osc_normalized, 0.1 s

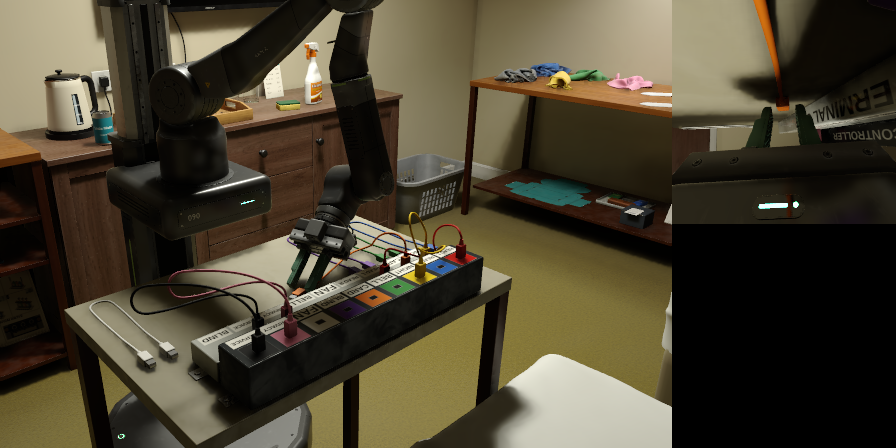R 431 -1 25, 25 -74 -63, 95 32 0, 28. Base. Camera 1253 -632 566, -70 61 -38, 66 75 0

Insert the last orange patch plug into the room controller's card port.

[-0.004, -0.002, -0.007, 0.000, 0.000, 0.000, 1.00, 0.000, 0.000, 0.000]
